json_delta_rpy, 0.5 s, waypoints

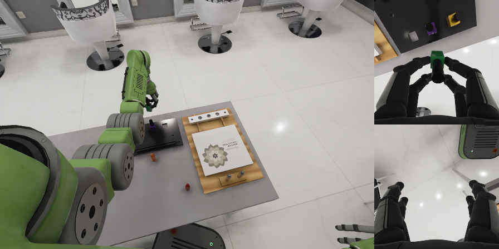R 268 -526 150, 0 0 -100, -1 100 0, 126, tips 18 -74 147, 18 74 147, -18 74 147, -18 -74 147. L 621 371 134, 0 0 -100, -16 99 0, 21, tips 18 19 147, 18 -18 147, -18 -5 145, -18 6 145. Base. Head 16 56. Camera 102 20 832, 53 16 -83, 28 -96 0

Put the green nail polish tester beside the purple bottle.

{"right": {"position": {"x": 0.0, "y": 0.1, "z": 0.2}, "index": {"index_x": 0.0, "index_y": -0.1, "index_z": 0.0}, "middle": {"middle_x": 0.0, "middle_y": -0.1, "middle_z": 0.0}, "ring": {"ring_x": 0.0, "ring_y": 0.1, "ring_z": 0.0}}, "left": {"position": {"x": -10.7, "y": -57.7, "z": -2.5}, "rotation": {"roll": -0.3, "pitch": 0.0, "yaw": -40.5}, "grip": 0.05, "thumb": {"thumb_x": 0.0, "thumb_y": -9.3, "thumb_z": -3.1}, "index": {"index_x": 0.0, "index_y": 13.8, "index_z": -4.9}, "middle": {"middle_x": 0.0, "middle_y": 11.0, "middle_z": -5.3}, "ring": {"ring_x": 0.0, "ring_y": -11.0, "ring_z": -5.0}}}
